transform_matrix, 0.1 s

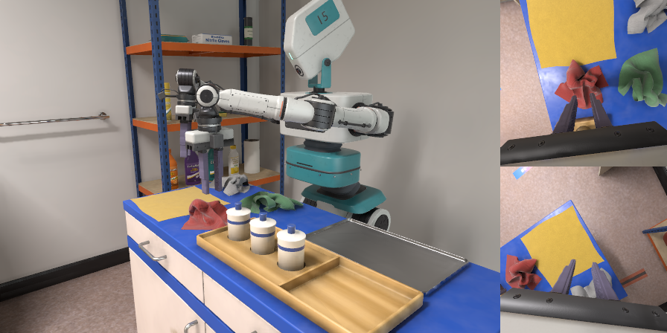R 528 -202 147, 9 0 -100, -64 -77 -6, 40. L 598 84 99, 0 0 -100, -100 0 0, 31. Base. Camera 1114 934 404, -59 -77 -24, -79 61 -1
right matrix: 0.766 -0.637 0.089 0.528 -0.640 -0.769 0.004 -0.202 0.066 -0.061 -0.996 0.147; gripper: 0.040
left matrix: -0.003 -1.000 -0.003 0.598 -1.000 0.003 -0.002 0.084 0.002 0.003 -1.000 0.099; gripper: 0.031
base: 0.000 0.000 0.000

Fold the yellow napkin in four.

right matrix: 0.670 -0.738 0.076 0.538 -0.741 -0.672 0.003 -0.206 0.049 -0.059 -0.997 0.143
left matrix: -0.003 -1.000 -0.005 0.599 -0.999 0.003 -0.033 0.078 0.033 0.005 -0.999 0.099
